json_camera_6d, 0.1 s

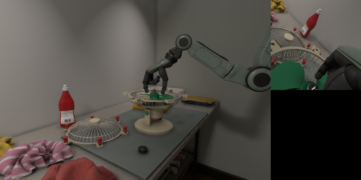R 97 1 816, -2 98 18, -93 -8 36, 40, tips 20 15 149, 19 97 150, 8 53 90, -13 48 80. Base. Camera 347, 0 -98 -17
{"arm": {"position": [0.097, 0.001, 0.816], "rotation": [-0.367, 0.162, -0.916, -0.930, -0.082, 0.358], "gripper": 0.040, "thumb": [0.020, 0.015, 0.149], "index": [0.019, 0.097, 0.150], "middle": [0.008, 0.053, 0.090], "ring": [-0.013, 0.048, 0.080]}, "base": [0.000, 0.000, 0.000]}

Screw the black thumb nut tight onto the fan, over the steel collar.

{"arm": {"position": [0.096, -0.003, 0.815], "rotation": [-0.367, 0.162, -0.916, -0.930, -0.082, 0.358], "gripper": 0.040, "thumb": [0.020, 0.016, 0.149], "index": [0.020, 0.097, 0.150], "middle": [0.008, 0.053, 0.090], "ring": [-0.013, 0.048, 0.080]}, "base": [0.000, 0.000, 0.000]}
